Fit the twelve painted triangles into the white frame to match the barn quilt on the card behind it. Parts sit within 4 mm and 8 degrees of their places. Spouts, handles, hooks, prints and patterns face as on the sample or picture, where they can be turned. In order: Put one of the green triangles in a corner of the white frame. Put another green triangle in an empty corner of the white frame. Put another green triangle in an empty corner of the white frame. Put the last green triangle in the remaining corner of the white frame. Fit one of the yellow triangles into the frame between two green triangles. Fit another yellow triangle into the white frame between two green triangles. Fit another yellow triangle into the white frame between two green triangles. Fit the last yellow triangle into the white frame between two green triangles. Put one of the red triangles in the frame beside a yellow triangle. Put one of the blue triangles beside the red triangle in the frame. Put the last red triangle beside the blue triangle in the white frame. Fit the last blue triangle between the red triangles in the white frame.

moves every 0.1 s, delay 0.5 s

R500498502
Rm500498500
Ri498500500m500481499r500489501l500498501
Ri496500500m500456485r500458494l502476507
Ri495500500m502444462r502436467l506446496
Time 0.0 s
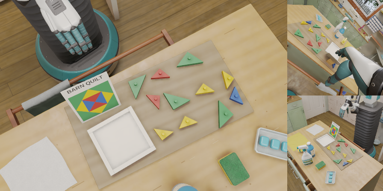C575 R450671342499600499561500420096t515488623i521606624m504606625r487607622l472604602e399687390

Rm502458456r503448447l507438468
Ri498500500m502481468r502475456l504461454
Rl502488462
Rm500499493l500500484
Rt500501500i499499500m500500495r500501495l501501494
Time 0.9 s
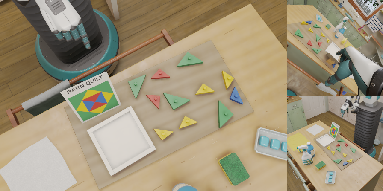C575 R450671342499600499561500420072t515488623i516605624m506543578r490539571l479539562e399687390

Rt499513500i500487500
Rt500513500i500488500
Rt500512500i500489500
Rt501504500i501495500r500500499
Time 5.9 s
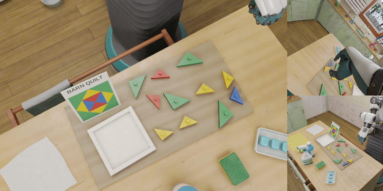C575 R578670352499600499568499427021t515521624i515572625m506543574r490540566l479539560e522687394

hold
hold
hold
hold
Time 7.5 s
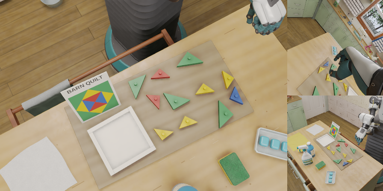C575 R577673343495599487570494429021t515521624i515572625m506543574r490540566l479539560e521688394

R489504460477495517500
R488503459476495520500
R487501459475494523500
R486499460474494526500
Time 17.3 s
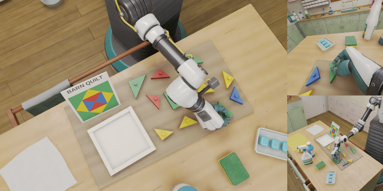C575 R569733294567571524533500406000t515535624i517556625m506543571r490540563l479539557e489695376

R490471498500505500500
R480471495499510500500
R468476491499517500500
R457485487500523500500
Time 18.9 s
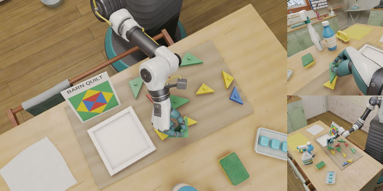C575 R523719276561570463448501414001t515535624i516556626m506545565r490543557l478541552e466702383

R450501481501530500500
R454505483500528500500
R461510486500523500500
R473516490500517500500
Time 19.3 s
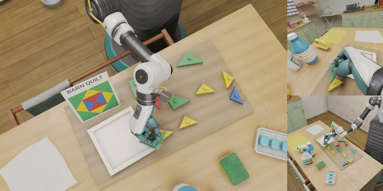C575 R501719267542570442418501442001t515535624i516556626m506545563r490543557l478542551e463700379

R484517494500510500500
R493515499500505501500t501508498i501493498r500500499
R497509501t501505499i500496499m500500501r500499500l501500501
R500504502500501500500m500499503r500499502l501499502
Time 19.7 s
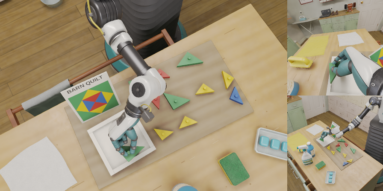C575 R480721259516570430402501478001t515535624i516556626m506545563r490543557l478542551e466695371

Ri501495498r500499503
Rm500499503l500499502
hold
hold
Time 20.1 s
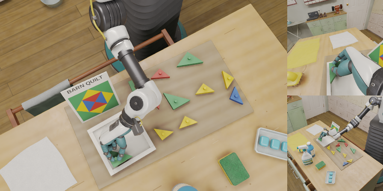C575 R474727256507570429400501491001t515535624i516556626m506545563r490543556l478542551e469693369

R500497500501501503500
R499497499502502507500
R500499500
R500501501
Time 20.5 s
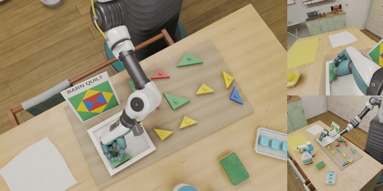C575 R474728256507570429400501491001t515535624i516557626m507544566r490542559l478541554e470693369

R499502501
R499502500
R499502499
R500502499
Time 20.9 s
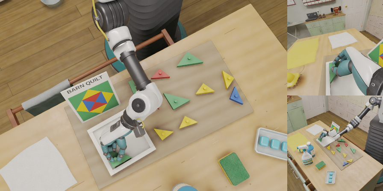C575 R473728256502572430400495493000t515535624i516557626m507544567r490542559l478541554e473692367

R499502499
R500500499
hold
R500498501
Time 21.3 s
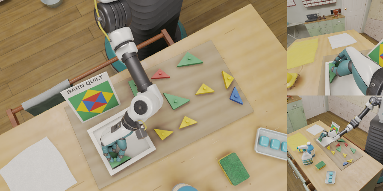C575 R473730255501572430400495493000t515535624i516557626m507544567r490542559l478541554e473691367

hold
hold
hold
Rt501503499i500497499m500500501r500500501
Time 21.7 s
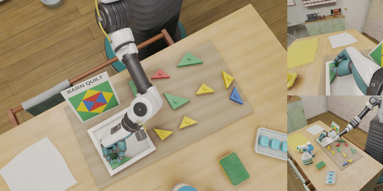C575 R473731254501572430400495493000t515535624i516557626m507544567r490542559l478541554e474691366

Rt500501500i500499500m500500501r500500501
Rt500498500i500502500m500500499r500500499
Rt500496500i500504500m500500499r500500499
Rt500490500i499510500m500500501r500500501l500500501
Rt500487500i499515500m500499503l500500502
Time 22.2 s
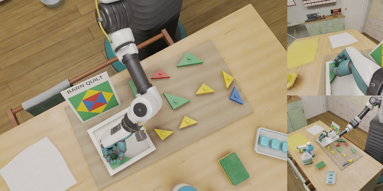C575 R473731254501572430400495493000t515535624i516557626m507544567r490542559l478541554e474691366

Rt500490500i499511500m500498504r500500502l500500503
Rt500495500m500499504r500500502l500500502
Rm500501504r500500502
Rr500500502l501500501
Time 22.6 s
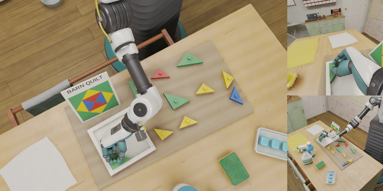C575 R473731254501572430400495493005t515532624i516560626m507544567r490542559l478541554e474691366

Rr500500502l501500501
Rm500500501r500500502
R500497502l500500501
R500494502r500499501l500499501
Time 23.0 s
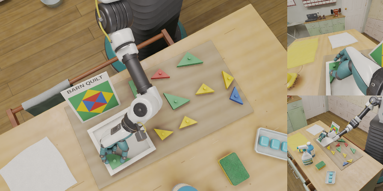C575 R473731254501572430400495493021t515521624i515572626m507542571r490542562l478540557e474691366

R501489503500499501500r500499501
R502481504500498500500
R505477510500494500500r500499501l501500501
R511478519500489500500l501500501
R519485532501482500500
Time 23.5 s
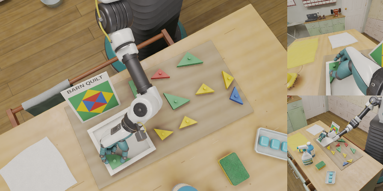C575 R473731254501572430400495493022t515521625i515573626m507543574r490542564l478540558e474691366

R527491542501475499500
R531496549501471499500
R534498552501468499500
R536498553501467499500
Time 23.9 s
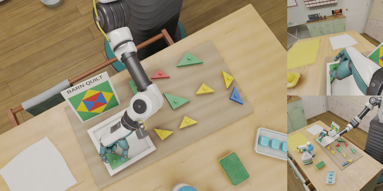C575 R474724257505572431401495488022t515521625i515573626m507543574r490540566l478539559e468694370

R537498553501466499500
R537498552501467499500
R538499551501466498500
R538499551501466498500
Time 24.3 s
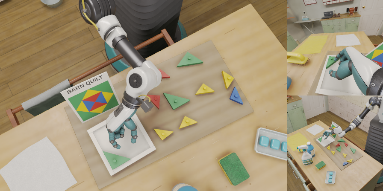C575 R486722273528573437410496456022t515521625i515573626m507543574r490540566l479539560e453701385

R538499551501467498500
R539499550501467499500
R540499550501467499500
R540499550501466499500
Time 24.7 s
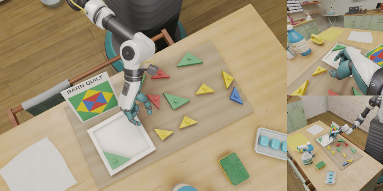C575 R501721295552573456438497421022t515521625i515573626m507543574r490540566l479539560e441703399

R540499550501466498500
R539501548501467498500
R537503545501470498500
R531505537500475499500
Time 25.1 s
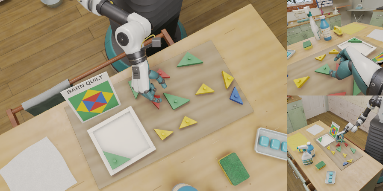C575 R516721316567573485479499402022t515521625i515573626m507543574r490540566l479539560e437703408

R523508527500482499500
R515509516500488499500
R508509507501494500500
R503506502
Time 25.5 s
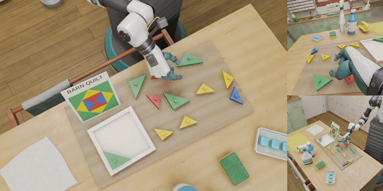C575 R531722336568572516522500403022t515521625i515573626m507543574r490540566l479539560e441705412

hold
hold
hold
hold
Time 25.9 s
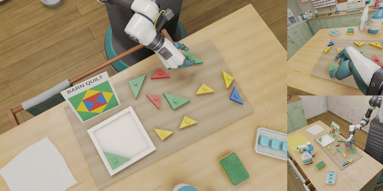C575 R538725347564571531544499410022t515521625i515573626m507543574r490540566l479539560e445707414

hold
R502500499
hold
hold
hold
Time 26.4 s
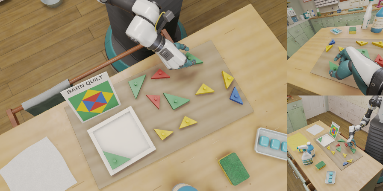C575 R539726347563571531544500410022t515521625i515573626m507543574r490540566l479539560e446707414

R502504500t500506500i500493500
R502510501
R502514501i500493500
R502513501t500505500i501493500
R501510500t500505500i501493500
R501506500t500505500i501493500
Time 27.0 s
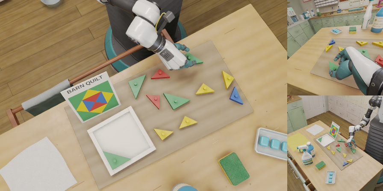C575 R539727346563571531544500410022t515521625i515572626m507543574r490540566l479539560e446707414

R501503500t500505500i501493500
Rt500505500i501493500
Rt499505500i500493500
Rt499503499i500496498
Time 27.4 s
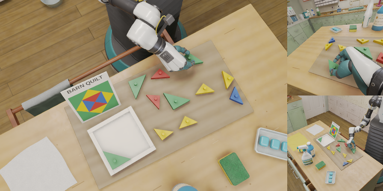C575 R539732347563571531544500410010t515528625i515563626m507543574r490540566l479539560e447708416

Rt500507498i501492497m500500499r500501498l500500498
Rt501509496i502491496m500500497r500500497
Rt501508497i501496498l501500497
Rt500506498i500498498m500500497r500500497
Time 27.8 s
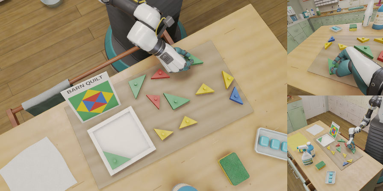C575 R539733346563571531544500410002t516533625i516556627m507543574r490540566l479539560e448708416

Ri500499499m500500497l500500498
Ri500499499r500501498l500501498
Ri500499499m500501498
R501496501
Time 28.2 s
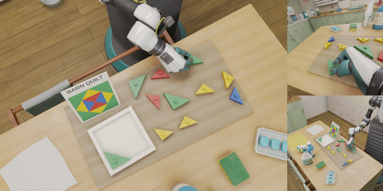C575 R539733346563571531544500410002t516531625i517552626m507543572r490540564l479540558e448708416

R501491501
R500483500500501500500
R499476498500502500500
R496472492500506500500
R491472485500512500500
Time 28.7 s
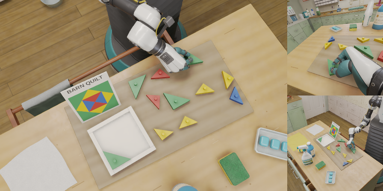C575 R539733346563571531544500410003t516531625i516552626m507544568r490541561l479540555e448708416

R485478476500519500500
R479485468500526500500
R476492463500531500500t501508498i500499499
R475497461500533500500t501509498i500498499r500501499
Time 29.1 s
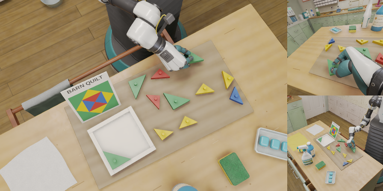C575 R539727346564571530542500409003t515531625i516552626m507544568r490541561l479541555e446707414

R476499460500534500500t501511497i500497498m500500499r500501498l500500499
R476500459499534500500i501496498m500500498l500500498
R476500458499534501500i501496497m500500497r500501498
R476501458500534501500i501495497m500500497r500501498l500501498
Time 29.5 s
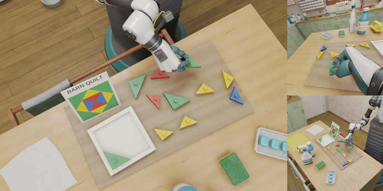C575 R532719334570571511516500401003t515531625i516552626m507544568r490541561l479541555e444707413

R476499458500535500500t502512497r500501498l500501498
R476500458500535500500t501510498i501492497m500501498r499501498
R477500458500535501500
R478500457500535501500
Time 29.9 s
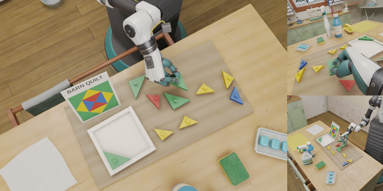C575 R522719317568570480471500404002t515531624i516552626m507544566r490542559l478541554e450708412

R478499457500535501500
R478499457500534500500
R478501458500533500500
R480506461501531501500
